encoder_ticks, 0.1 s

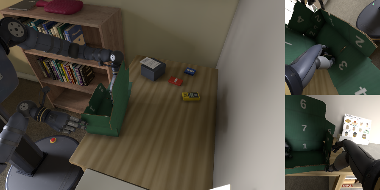R joints 23 14 -78 121 -43 -91 99, 417 48 863, 57 33 -75, 81 -35 46, 61, tips 15 3 126, 23 79 126, 6 80 125, -10 40 65, -21 39 59. L joints 22 46 -19 93 77 -84 -79, 493 309 793, 19 11 -98, 1 99 12, 23, tips 18 -56 118, 14 -121 116, 3 -66 121, -13 -81 122, -27 -90 109. Torso joints 661. Base. Camera 802 -321 1505, -19 68 -71, 97 26 -1
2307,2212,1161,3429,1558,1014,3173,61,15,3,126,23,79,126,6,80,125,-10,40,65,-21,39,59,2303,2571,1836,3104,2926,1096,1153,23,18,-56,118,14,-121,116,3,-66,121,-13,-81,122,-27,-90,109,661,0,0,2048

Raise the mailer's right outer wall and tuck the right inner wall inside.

2321,2202,1171,3402,1568,1027,3181,22,16,31,124,22,65,123,6,68,122,-10,40,62,-20,39,57,2307,2559,1798,3086,2870,1102,1162,8,18,-57,118,18,-117,119,4,-56,119,-13,-81,122,-27,-91,108,660,0,0,2048
